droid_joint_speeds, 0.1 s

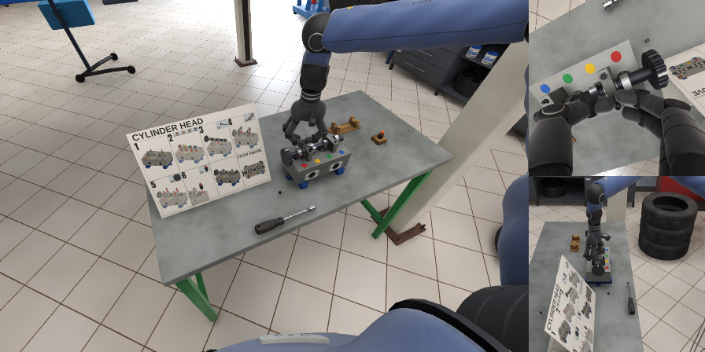R joints 105 46 -112 107 -76 7 73, 741 -293 973, 0 0 -100, 24 97 0, 6, tips 0 -16 159, 15 7 157, -15 19 161. Torso joints 728. Base. Head -12 49. Camera 133 -23 1540, 64 -13 -76, -21 -98 0

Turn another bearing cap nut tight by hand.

[0.04, 0.01, -0.05, -0.01, 0.04, 0.04, -1.77, 0.93, 0.000, 0.000, 0.000, 0.000, 0.000, 0.012, 0.000, 0.000, 0.000, 0.001, 0.000, 0.000, 0.00, 0.00, 0.00]
